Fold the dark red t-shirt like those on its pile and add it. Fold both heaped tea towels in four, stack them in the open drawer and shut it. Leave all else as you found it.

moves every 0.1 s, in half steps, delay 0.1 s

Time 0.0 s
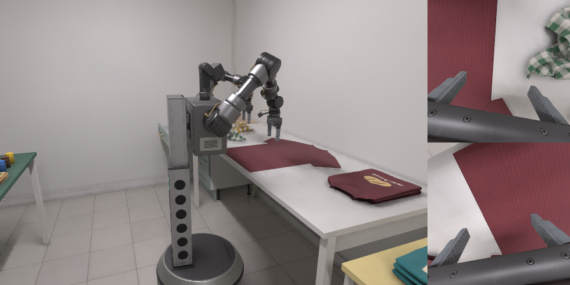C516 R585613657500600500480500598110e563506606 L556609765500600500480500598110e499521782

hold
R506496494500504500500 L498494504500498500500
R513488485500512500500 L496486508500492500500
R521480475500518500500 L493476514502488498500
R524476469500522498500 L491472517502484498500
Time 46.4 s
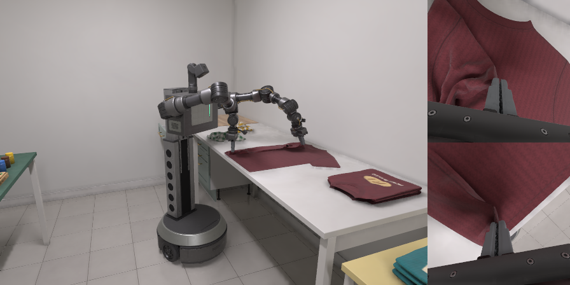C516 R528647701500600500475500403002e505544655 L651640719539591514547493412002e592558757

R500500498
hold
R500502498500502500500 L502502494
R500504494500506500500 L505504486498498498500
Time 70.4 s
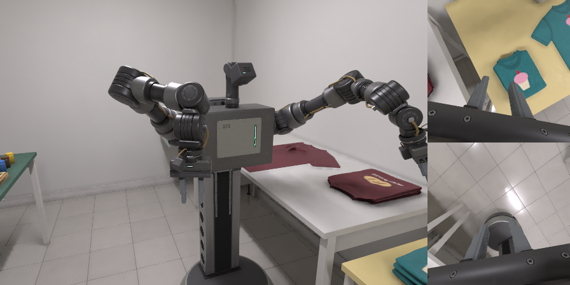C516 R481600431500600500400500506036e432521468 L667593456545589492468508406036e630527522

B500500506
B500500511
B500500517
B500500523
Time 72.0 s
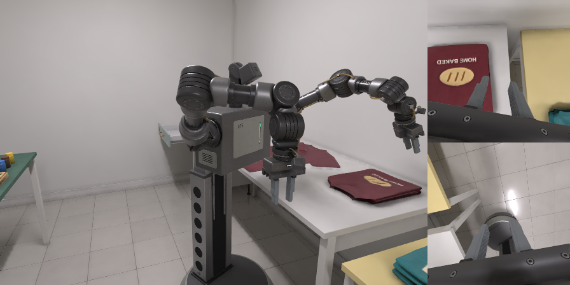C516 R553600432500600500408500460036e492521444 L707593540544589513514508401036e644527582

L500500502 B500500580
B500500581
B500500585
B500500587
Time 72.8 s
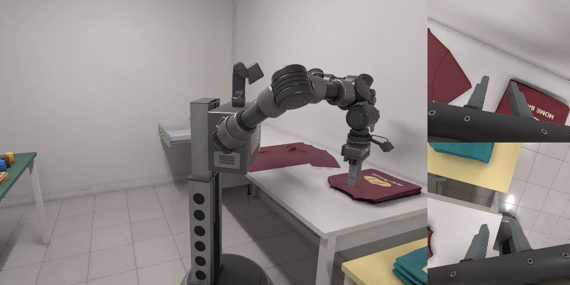C516 R615600465500600500435500424036e551521447 L705594630533589531556508418036e633527636

B500500591
B500500592
B500500591
B500500591
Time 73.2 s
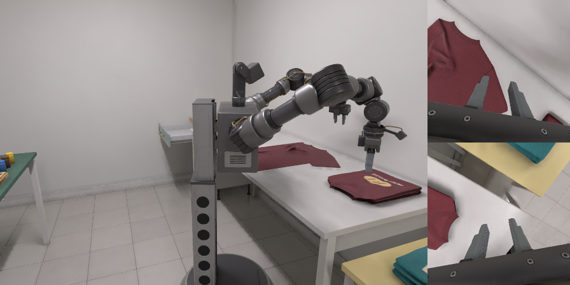C516 R644600500500600500461500408036e592521467 L683593684523589539578508437036e608527672

B500500590
B500500587
B500500585
B500500584
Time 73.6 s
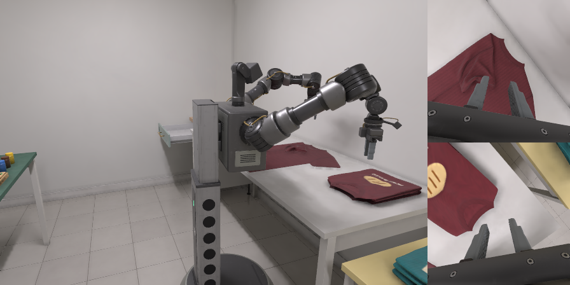C516 R660600536500600500485500401036e618521490 L652594723512589544591508459036e583527693

B500500582
B500500578
B500500575
B500500573
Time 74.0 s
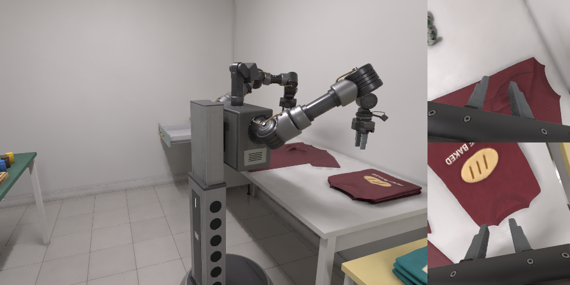C516 R667600570500600500508500400036e636521516 L616594751502589545598508481036e556527706

B500500568
B500500564
B500500560
L502498498 B500500557
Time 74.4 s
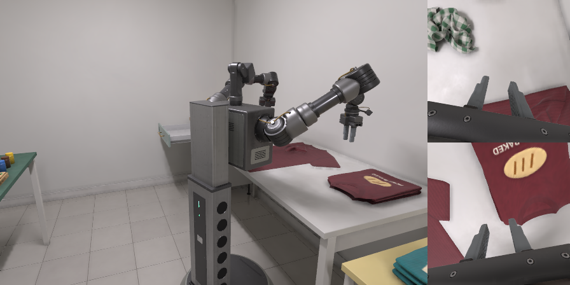C516 R666600599500600500526500403036e646521541 L582593767493589545600508499036e532527711

R500500498 B500500552
B500500546
B500500541
L502500498 B500500536
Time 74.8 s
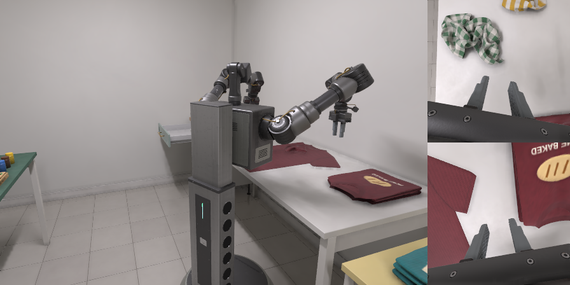C516 R662600618500600500538500408036e650521555 L558593774488589544599508512036e517527712

R502498496 B500500532
B500500526
R500500498 B500500521
L502498498 B500500515
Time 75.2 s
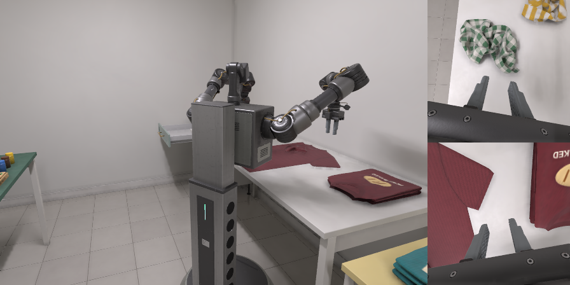C516 R658600631500600500546500411036e652521570 L540594778484589542597508521036e503527712

R500500498 L504498498 B500500509
R502500498
hold
hold
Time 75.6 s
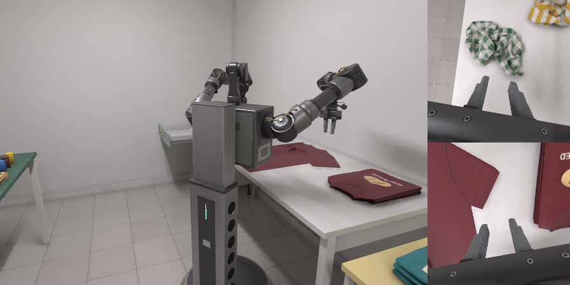C516 R658600633500600500548500412036e652521572 L538593778483589542597508522036e502527712

hold
hold
R504506504 L503502478494510504500
R510514505500500498500 L506504454490520507500
R512518505 L507506440488528509500e476472491
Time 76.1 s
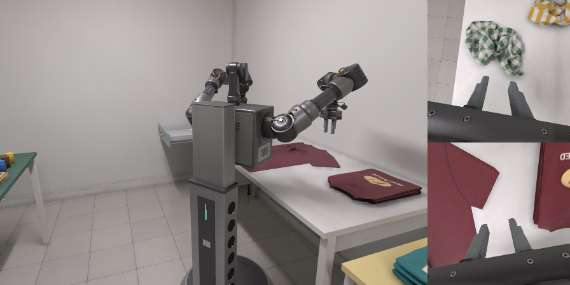C516 R658600634500600500548500412036e652522573 L538594775483590541598510518036e500526711

R512518505502498498500 L507508438486528509500e479468485
R510518507502498498500 L505510436486528509500
R513520509 L507512434486528509500
R513522509500500498500 L506514430484530509500
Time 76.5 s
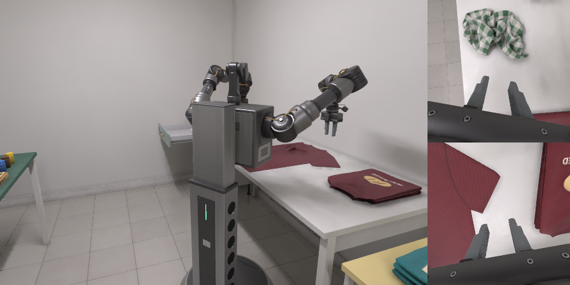C516 R661604635502600501549500413036e653524574 L539595763485592537599517498036e496521709

R513522509502500496500 L508514429484532507500e483478489
R512522507 L506516428486532507500e487472483
R512520507 L506516424486532507497e489476485
R514522507500498498500 L508518421486534507500
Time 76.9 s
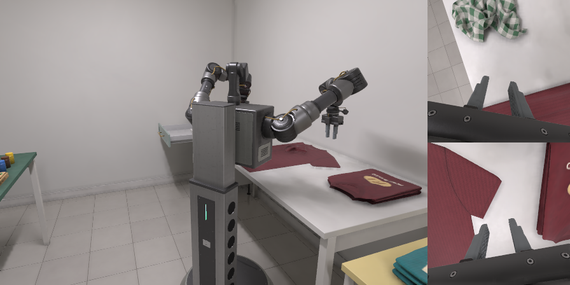C516 R663609637503600501549500413036e655526576 L541599749487594531595521475036e493516707

R515524509 L508520421486534507500
R513524509500498498500 L506522422486534507500
R513524509502500498500 L508522419486536507500
R512524507502500498500 L508522417488536505500
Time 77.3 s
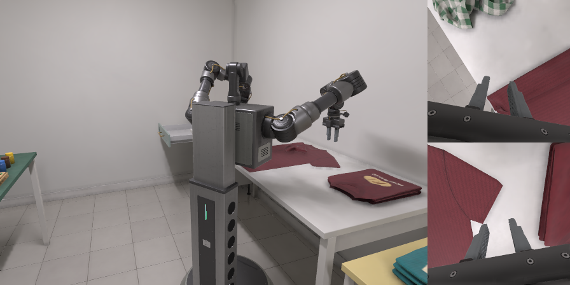C516 R666613639504600501550499413036e656529578 L542603733489596525585522452033e492515706

R514524505502500498500 L507524413488536505500
R512526507 L507526413488536505500
R513526509500498498497 L506528416488536505500
R513526509 L507528413488536505500e516498493
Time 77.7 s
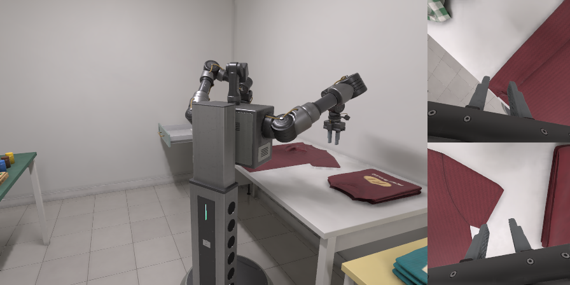C516 R668618640505600502550499413036e657531579 L543607718492597521571521433033e492515706

R512526507 L507528411488536505500e522498491
R510526507 L507528409490538503500e526500491
R510524507502498498500 L507528411490536503500
R510526507e509524510 L505530412492536502500
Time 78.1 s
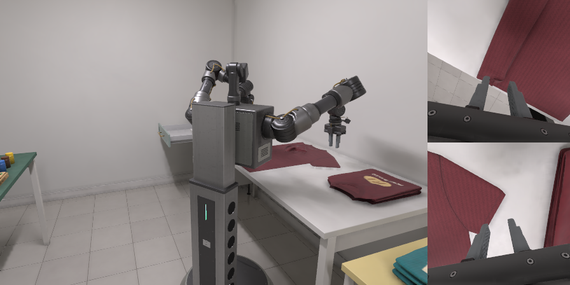C516 R671624642506600502550499414033e658535582 L544613698494599516549517414033e498515704

R510526507e510528505 L505530412492536502500
R510526505e509526510 L507532411492536502500
R510526505 L507532411492536502500
R508526508 L505534412492536500500
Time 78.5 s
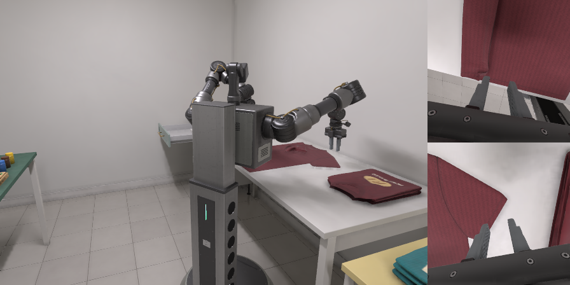C516 R673628643507600502551498414033e659539583 L545619683495599513529514405033e504516702

R508526508 L505536412494534500500
R508524506500498500500 L505538412494534500500
R508524506 L505538414494534500500
R508524506 L506538416496532498500e574520460
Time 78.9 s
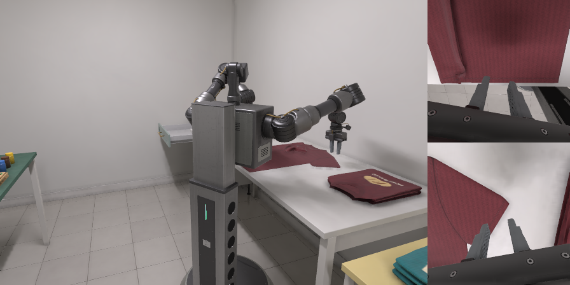C516 R675633644507600502551499414033e660543585 L546626666497599510505510401033e518519697

R506524506e504524508 L504540416496530498500e576522452
R506524506e506528506 L502542418496530500500e579528446
R506524504e506528506 L504540418496530500500
R508524506e504522506 L506540420498530498500
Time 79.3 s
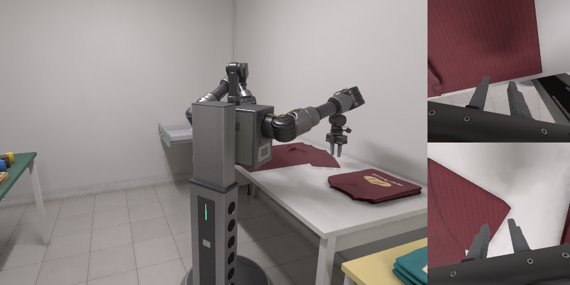C516 R676639645506600502552499415033e661548587 L547635647500600507481507402033e537526685

R506522504500498500500 L504540424498528498500
R504520504 L502538426498528498500
R504520504 L502536430498526498500
L502522456498516500500
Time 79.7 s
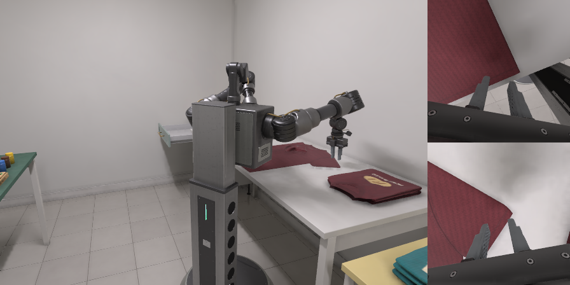C516 R678643646506600502553499415033e661551588 L548642633502600506464506407033e547531675

L501510482
R500500500
hold
hold
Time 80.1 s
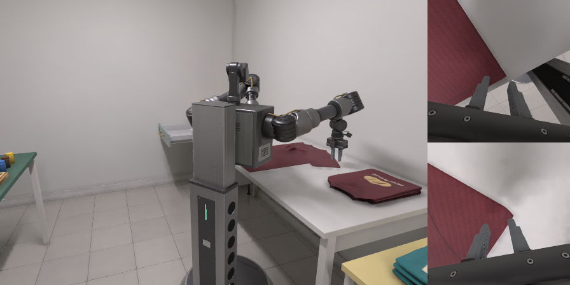C516 R678645646506600502553499415033e661552589 L548645627502600505457506410033e551535670

hold
R500504500 L500504498
R500510500 L500510498e508520504
R502518502 L500516498e512536505
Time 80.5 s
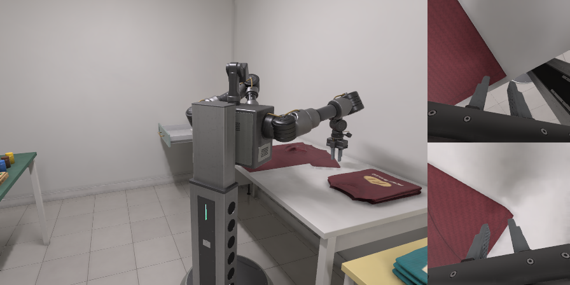C516 R678645646506600503553499415033e661552589 L548645627502600505458505410033e551535670

R504522500 L500522496e514542507
R504526500 L502526496e516544503
R502526500e504524502 L500526498e514544503
R500526500e504528502 L500526498e512544505
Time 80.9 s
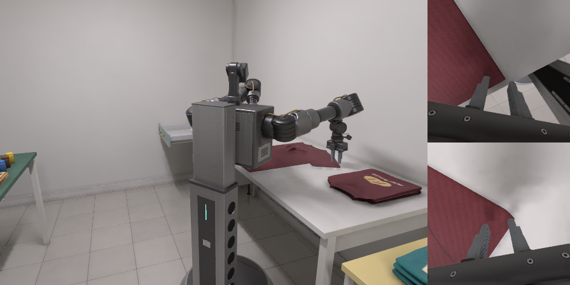C516 R679650646507600502553499415033e662556590 L548650627502600505458505410033e555544671

R498524500e506528500 L500524500e508544508
R500516502 L500520500e508532502
R500512500 L500514500e504520502
R500506500 L500508500
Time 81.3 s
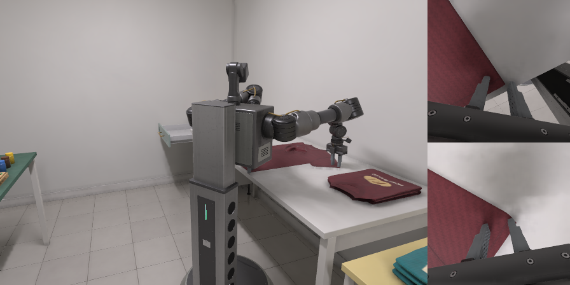C516 R679654647506600502553499415033e662560590 L548654627502600505458505410033e556551672

hold
R500506500
hold
hold
R498506502498500500495 L500506502500500500494
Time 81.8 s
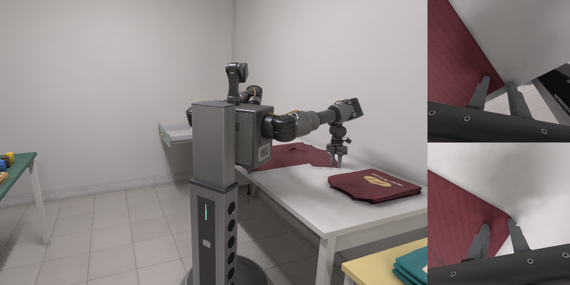C516 R679654647507600503553499415033e662560590 L548654627502600505458505410033e556551673

R496506504498500500490 L502506504500500500489
R496506506 L502506508
R496506506500500500493 L505504510502500500483
R496506506 L505504512
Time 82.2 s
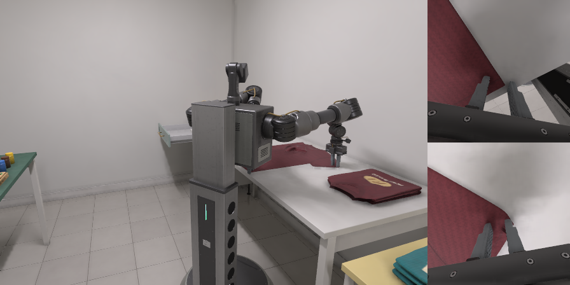C516 R678654647507600502552498415018e662560591 L548654627502600504458505410033e556551673

R496506506500500500494 L505504512502500500477
R496506506 L505504510
R494506506500500500497 L502506506500500500497
R494506506 L502506508
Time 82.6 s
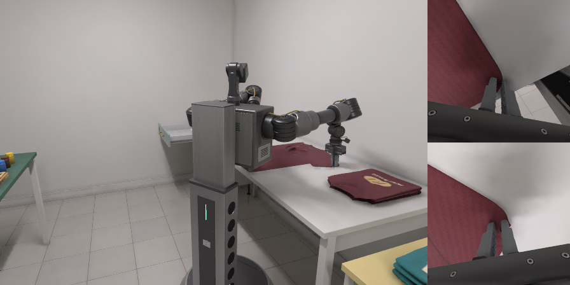C516 R678654648507600502552499415007e662560592 L549654629502600506458506410006e555551674

R496506506500500500497 L502506506
L502506506
R498506502498500500506
R500506502500500500495 L502506504500500500495
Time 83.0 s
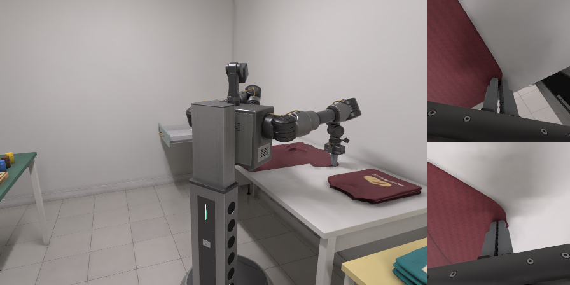C516 R677654649507600502552498415002e661560593 L549654629502600506458506410005e555551675

hold
R500506502
hold
hold
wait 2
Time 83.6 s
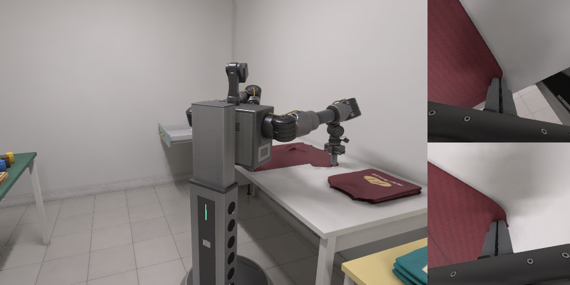C516 R677654650507600503552499415002e661560593 L549654629502600506458506410002e555551675

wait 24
R498488504500502500500 L500496504498496500500
R496468508500502498500 L500486506496490498500
R495452514502504496500 L498476508494484498500
R491444517502504494500 L494470508494482498500
R491442518502506492500 L495468510494482500500
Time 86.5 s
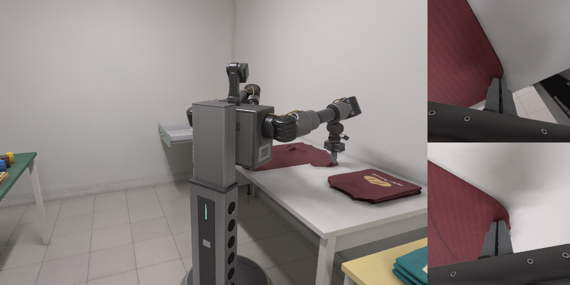C516 R676648652509600503551498414002e660556593 L549651631503600503465504407002e552547679

R491442522504506492500 L495468510496480500500
R491442526504506494500 L495468512498478500500
R488440531504506494500 L495470514498478500500
R484440537504506494500 L493470518498476500500
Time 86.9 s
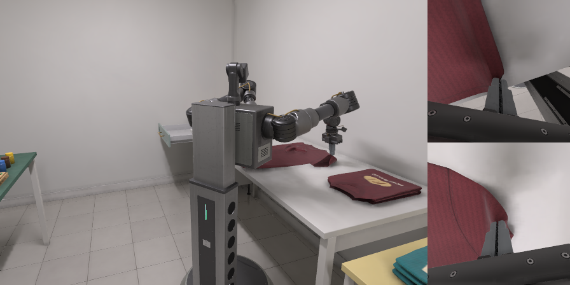C516 R675636656514599505547498412002e657549595 L548645633503600501478502402002e547541684

R482442543504506492500 L491470522498476500500
R481444549504506492500e464460538 L489472525500476500500
R481446553504506492500e456454542 L489474527500476502500
R481452555504506492500e452460547 L489476527500476502500
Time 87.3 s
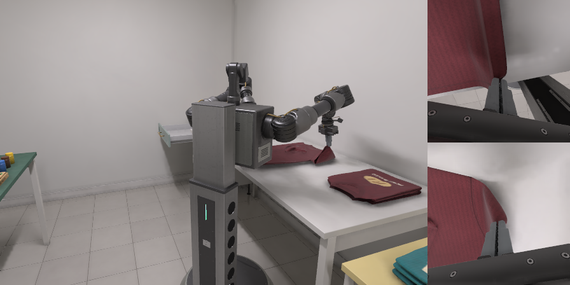C516 R672626664518598507544498410002e653544600 L547639637503600501492501400002e542537688

R479456557504506492500 L489478529498476500500
R477462559506506492500 L488480531498476500500e459464516
R477468559506506492500 L488484531500476500500e459432490
R477474559506506492500 L487488529500476502500e460408464
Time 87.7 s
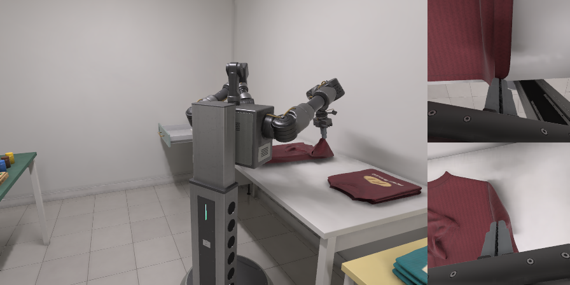C516 R668617675524597508540498408002e644538610 L545635642502600500509500400002e535532693

R479480557504506494500 L489490527500478502500e463410452
R479486555504506494500 L489492527500480500500e469420448
R479490553504506494500 L491494528498482500500e475434447
R481492549504504494500 L491496526498482500500e482448453
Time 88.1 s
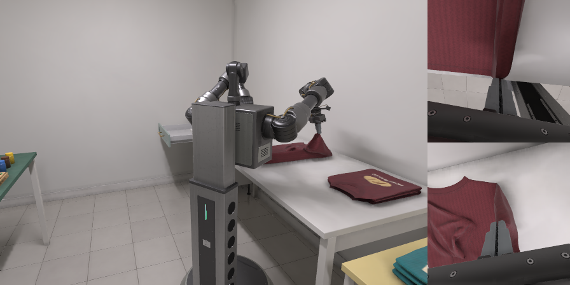C516 R663612688529595510536499407002e632539622 L543633649502600501525501403002e526512681

R484494543504504496500 L493496522500484500500e486460461
R491498526504502496500 L495498512500490500500e495478474
R497500510
R500500502
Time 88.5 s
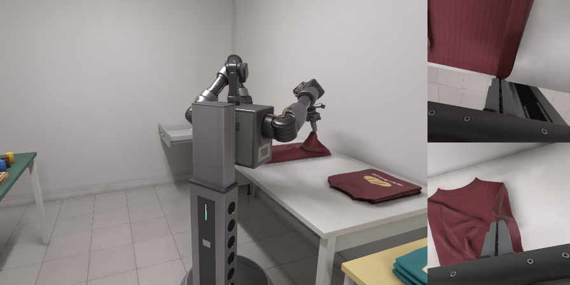C516 R660611695532594511534500406002e627540627 L541632652502600501534500406002e525507676

hold
hold
hold
hold
